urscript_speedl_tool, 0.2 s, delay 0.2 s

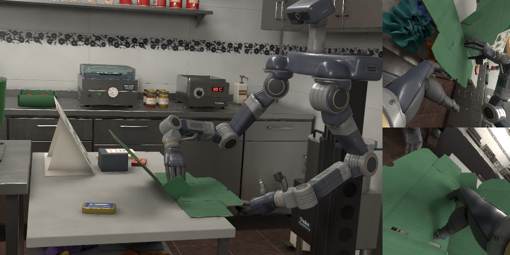R -23 528 1939, -1 100 -3, 24 -3 -97, 96, tips 15 -12 123, 21 105 124, 5 106 126, -13 107 122, -28 104 102. L 233 521 1866, -34 -9 93, 74 -65 21, 96, tips 15 12 123, 20 -106 124, 4 -107 125, -13 -107 122, -28 -104 102. Base. Camera 544, 1 16 99, 100 -5 0

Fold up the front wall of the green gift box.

speedl(in_tool([0.000, 0.000, 0.000, 0.00, 0.00, 0.00]), a=5) # right
rq_move(0) # right
set_thumb([0.000, -0.007, 0.002]) # right
set_index([0.000, 0.000, 0.000]) # right
set_middle([0.000, 0.000, 0.000]) # right
set_ring([0.000, 0.000, 0.000]) # right
set_little([0.000, 0.000, 0.000]) # right
speedl(in_tool([0.088, 0.030, 0.033, 0.42, -0.22, 0.47]), a=5) # left
rq_move(0) # left
set_thumb([0.000, 0.000, 0.000]) # left
set_index([0.000, 0.000, 0.000]) # left
set_middle([0.000, 0.000, 0.000]) # left
set_ring([0.000, 0.000, 0.000]) # left
set_little([0.000, 0.000, 0.000]) # left
set_base([0.000, 0.000, 0.00])
